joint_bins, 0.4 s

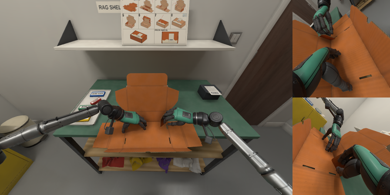R joints 14 41 -17 103 104 -53 -73, 470 -119 869, 26 52 -82, 21 79 57, 14, tips 15 32 124, 21 61 125, 4 60 125, -13 61 121, -28 64 110. L joints 63 50 -75 106 84 -50 -32, 447 67 835, 5 -2 -100, -19 98 -3, 96, tips 16 13 122, 21 -106 124, 4 -106 125, -12 -107 121, -28 -105 102. Torso joints 257. Base. Head 0 33. Camera 135 0 1321, 78 0 -63, 0 -100 0

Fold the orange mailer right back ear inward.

125 126 125 136 117 140 134 40 128 128 128 128 128 128 127 129 128 128 129 128 128 128 128 128 128 128 128 128 128 128 237 128 128 128 128 128 128 128 128 128 128 128 128 128 128 128 128 128 128 128 128 128
